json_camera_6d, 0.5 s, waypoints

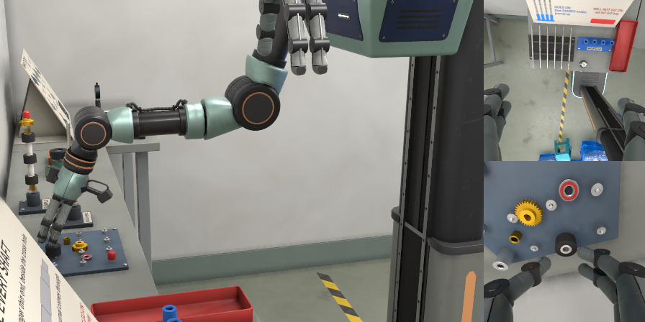R -377 143 1388, -39 88 25, 1 28 -96, 32, tips 0 -25 145, 12 24 147, -12 24 147. L 48 -122 771, 0 96 28, -27 -27 92, 126, tips 0 75 145, 12 -74 147, -12 -74 147. Base. Camera 1436, 0 -96 -28
{"right": {"position": [-0.377, 0.143, 1.388], "rotation": [0.919, 0.377, 0.117, 0.008, 0.279, -0.960], "gripper": 0.032, "thumb": [0.000, -0.025, 0.145], "index": [0.012, 0.024, 0.147], "middle": [-0.012, 0.024, 0.147]}, "left": {"position": [0.048, -0.122, 0.771], "rotation": [-0.962, 0.075, -0.264, -0.275, -0.268, 0.923], "gripper": 0.126, "thumb": [0.000, 0.075, 0.145], "index": [0.012, -0.074, 0.147], "middle": [-0.012, -0.074, 0.147]}, "base": [0.000, 0.000, 0.000]}

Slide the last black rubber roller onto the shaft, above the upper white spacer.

{"right": {"position": [-0.373, 0.163, 1.392], "rotation": [0.919, 0.377, 0.118, 0.008, 0.279, -0.960], "gripper": 0.032, "thumb": [0.000, -0.025, 0.145], "index": [0.012, 0.024, 0.147], "middle": [-0.012, 0.024, 0.147]}, "left": {"position": [0.048, -0.122, 0.771], "rotation": [-0.962, 0.074, -0.264, -0.274, -0.268, 0.923], "gripper": 0.126, "thumb": [0.000, 0.075, 0.145], "index": [0.012, -0.074, 0.147], "middle": [-0.012, -0.074, 0.147]}, "base": [0.000, 0.000, 0.000]}
